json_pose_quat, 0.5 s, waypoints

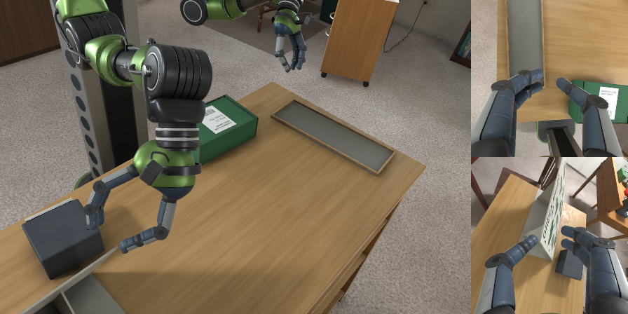R 722 -493 293, -11 -76 -64, -85 -26 45, 36, tips 0 -27 146, 12 26 146, -12 26 146. L 521 230 200, 47 -14 -87, -7 -99 12, 20, tips 0 19 145, 12 -18 147, -12 -18 147. Base. Camera 1033 -637 746, -45 58 -68, 73 68 9
{"right": {"position": [0.722, -0.493, 0.293], "rotation": [0.390, 0.776, -0.468, 0.164], "gripper": 0.036, "thumb": [0.000, -0.027, 0.146], "index": [0.012, 0.026, 0.146], "middle": [-0.012, 0.026, 0.146]}, "left": {"position": [0.521, 0.230, 0.200], "rotation": [0.066, 0.968, -0.019, 0.242], "gripper": 0.020, "thumb": [0.000, 0.019, 0.145], "index": [0.012, -0.018, 0.147], "middle": [-0.012, -0.018, 0.147]}, "base": [0.000, 0.000, 0.000]}

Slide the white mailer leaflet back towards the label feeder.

{"right": {"position": [0.736, -0.556, 0.298], "rotation": [0.468, 0.681, -0.538, 0.164], "thumb": [0.000, -0.027, 0.145]}, "left": {"position": [0.521, 0.229, 0.200], "index": [0.012, -0.017, 0.147]}}
